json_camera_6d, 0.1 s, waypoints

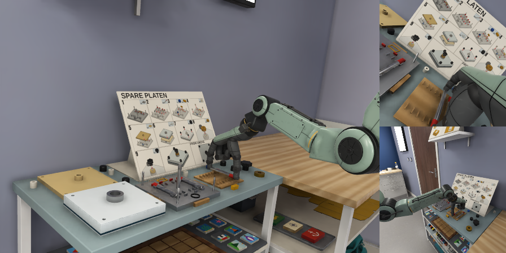R 111 145 1098, -10 98 19, -72 -20 66, 64, tips 19 -1 149, 19 112 150, 8 52 81, -13 49 73. Base. Camera 377, 9 -98 -19
{"arm": {"position": [0.111, 0.145, 1.098], "rotation": [-0.685, 0.077, -0.724, -0.722, -0.203, 0.662], "gripper": 0.064, "thumb": [0.019, -0.001, 0.149], "index": [0.019, 0.112, 0.150], "middle": [0.008, 0.052, 0.081], "ring": [-0.013, 0.049, 0.073]}, "base": [0.000, 0.000, 0.000]}

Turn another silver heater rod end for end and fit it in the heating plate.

{"arm": {"position": [0.084, 0.096, 1.046], "rotation": [-0.790, 0.044, -0.611, -0.606, -0.207, 0.768], "gripper": 0.049, "thumb": [0.020, 0.020, 0.150], "index": [0.020, 0.092, 0.151], "middle": [0.008, 0.053, 0.077], "ring": [-0.013, 0.050, 0.068]}, "base": [0.000, 0.000, 0.000]}
